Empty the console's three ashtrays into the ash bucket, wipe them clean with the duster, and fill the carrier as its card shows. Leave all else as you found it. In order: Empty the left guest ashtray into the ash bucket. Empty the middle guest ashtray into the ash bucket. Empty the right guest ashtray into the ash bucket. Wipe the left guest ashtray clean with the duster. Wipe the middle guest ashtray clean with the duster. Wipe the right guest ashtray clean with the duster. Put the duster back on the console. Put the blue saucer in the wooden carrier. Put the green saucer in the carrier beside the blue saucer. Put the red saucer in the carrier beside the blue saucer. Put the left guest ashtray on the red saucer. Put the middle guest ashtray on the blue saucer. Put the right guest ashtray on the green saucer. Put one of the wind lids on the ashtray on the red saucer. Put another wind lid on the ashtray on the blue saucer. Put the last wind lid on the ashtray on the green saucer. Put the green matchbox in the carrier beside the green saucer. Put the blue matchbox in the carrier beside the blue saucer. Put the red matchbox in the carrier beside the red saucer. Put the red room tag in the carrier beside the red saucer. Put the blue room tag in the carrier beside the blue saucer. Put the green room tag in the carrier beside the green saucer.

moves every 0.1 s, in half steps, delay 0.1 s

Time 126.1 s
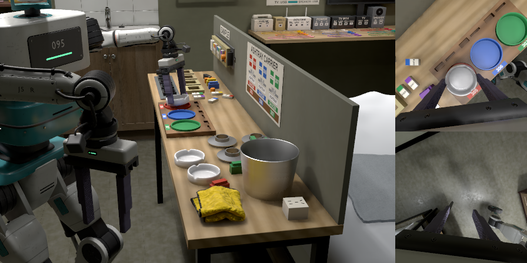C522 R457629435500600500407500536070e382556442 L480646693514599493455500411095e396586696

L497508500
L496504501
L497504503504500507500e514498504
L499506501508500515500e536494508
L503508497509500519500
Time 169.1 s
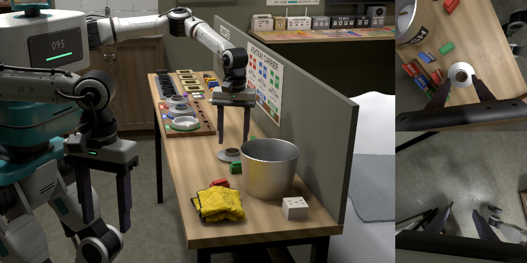C522 R457629435500600500407500536070e382556442 L528646577500600500402500520064e487560637

hold
L500508500
L499516499
L499528499
L500534497
L499530499
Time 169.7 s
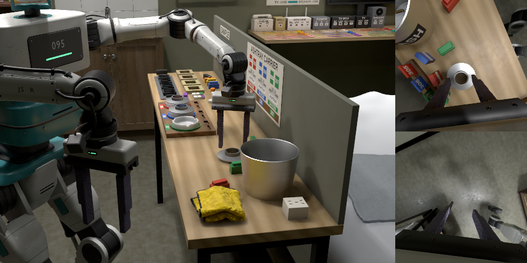C522 R457629435500600500407500536070e382556442 L528650577500600500402500520064e487562637

L500520500
L500510500e502496493
Le500494497
hold
L500500500500500500460
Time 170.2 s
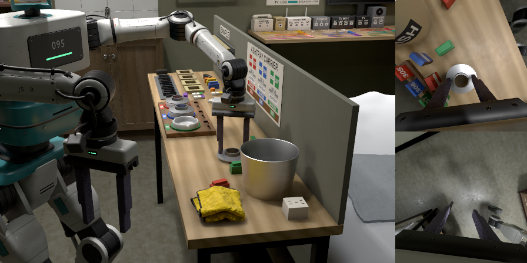C522 R457629435500600500407500536070e382556442 L528654577500600500402500520064e487563635

L500500500500500500460
L500500500500500500460
hold
hold
L500500500500500500460
L500500500500500500490
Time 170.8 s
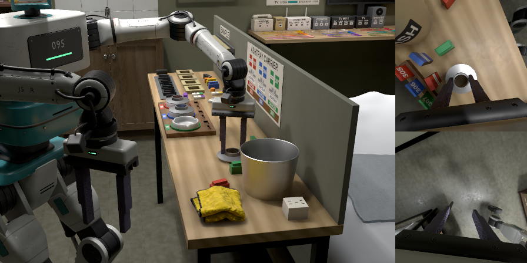C522 R457629435500600500407500536070e382556442 L528654577500600500402500520047e487563635

L500500500500500500490
L500500500500500500490
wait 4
L500488500
L497474506500498500500
L486458521500492500500
L474450540500484500500
L457458563497474500500
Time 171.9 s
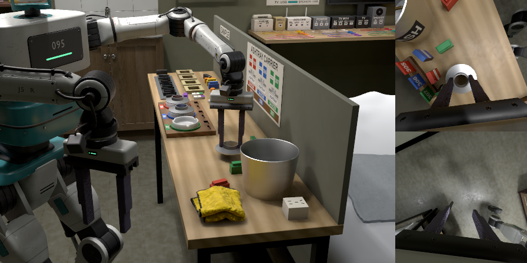C522 R457629435500600500407500536070e382556442 L526647580500600500401501516047e486560639

L446474581497468500500
L442482588499466501500
L442484588500464503500
L442484588499464501500
L440482589499464501500
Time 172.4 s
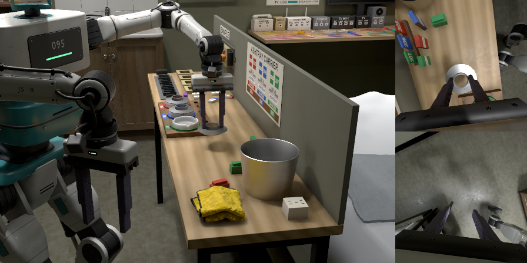C522 R457629435500600500407500536070e382556442 L511640602502600497401501484047e475558665

L440482589499464501500
L442482588499466501500
L443484586499466501500
L446488584500468503500
L458504564500476503500
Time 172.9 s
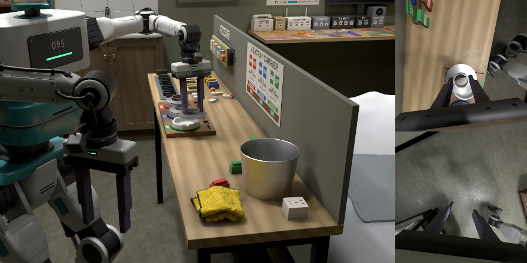C522 R457629435500600500407500536070e382556442 L495635626503600495412501453047e452567688

L474522543501486501500
L486526523e474518510
L495522510
L500518503
L501514501
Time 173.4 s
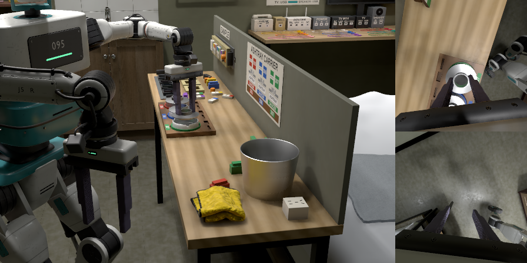C522 R457629435500600500407500536070e382556442 L490640634503600496416500445047e440573694

hold
L500502500
hold
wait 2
L500504500
L500510500
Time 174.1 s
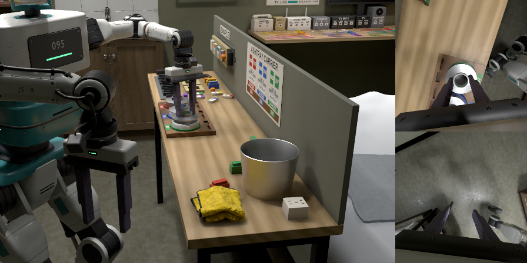C522 R457629435500600500407500536070e382556442 L490642634503600496416500445047e440573694

L499510501
L497508503
L499508501504500502500
L500508500508500506500
L501504499507500505500
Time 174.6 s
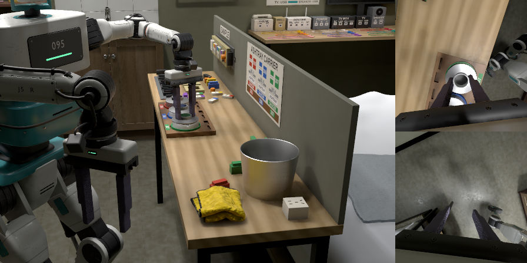C522 R457628435500600500407500536070e382556442 L489645634502600498416500445047e440573694

L501502499
hold
hold
L500502500500500500510
hold
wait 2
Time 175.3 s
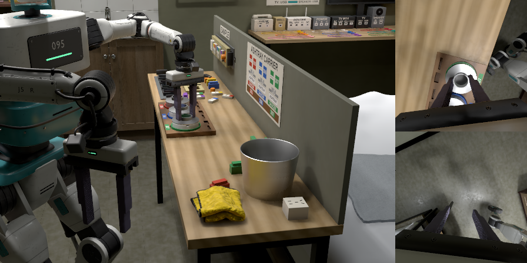C522 R457629435500600500407500536070e382556442 L490645634500600500416500445047e443571693

hold
L500500500
L500496500
L500488500
L503476497500500500473
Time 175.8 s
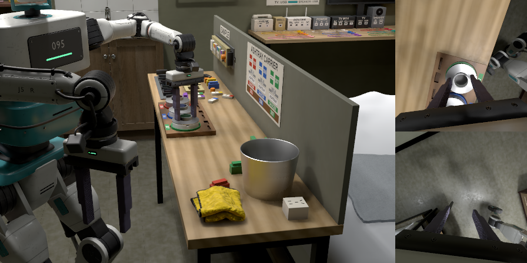C522 R457629435500600500407500536070e382556442 L490645634500600500416500445057e443571693

L515462487500504500500
L533456471500508500500
L555470453500512500500
L571490438500514500500e581454446
L577500430500516500500e584452435
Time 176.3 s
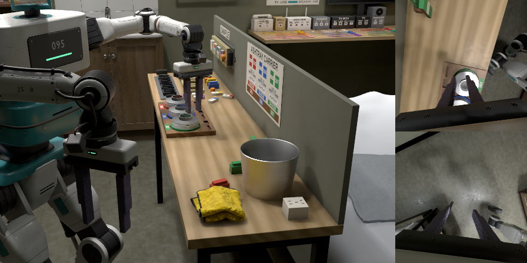C522 R457628435500600500407500536070e382556442 L499636626500600500413500451030e452567688

L579500432500518500500e577458427
L577502433500518500500e567468426
L579500432500518497500e562476420
L577500430500518497500e557486416
L579500432499516499500e550492415
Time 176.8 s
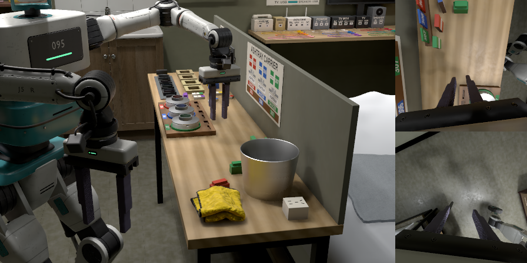C522 R457629435500600500407500536070e382556442 L520636607499600501406500467030e473556667

L579500432499516499500e544496409
L577500433499518499500
L571500438499516499500
L564502448500514497500
L543508464500510497500
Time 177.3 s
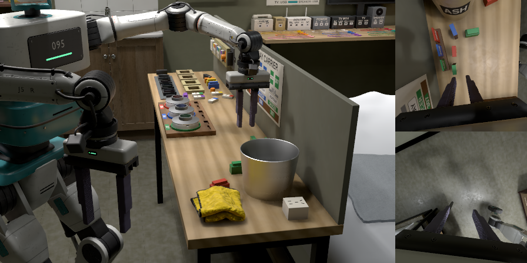C522 R457629435500600500407500536070e382556442 L541636589499600500402499481030e485557641

L524512481
hold
L503502500499500499500
hold
hold
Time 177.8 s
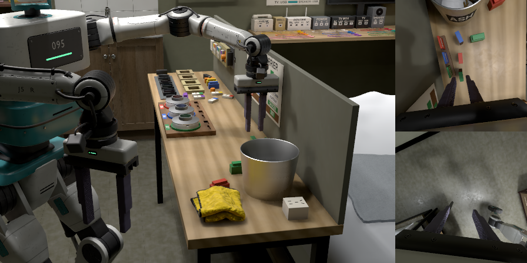C522 R457628435500600500407500536070e382556442 L545638585500600500401500485030e487559632

hold
L500512500
L500526500500498500500
L500538500
L501544499500498500500
L499540499
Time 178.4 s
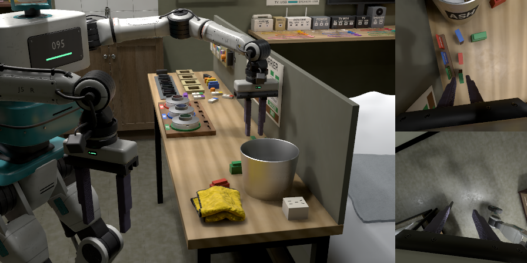C522 R457629435500600500407500536070e382556442 L545643585500600500401500484030e488561631

L499528499
L500516500
hold
hold
L500498500500500500480
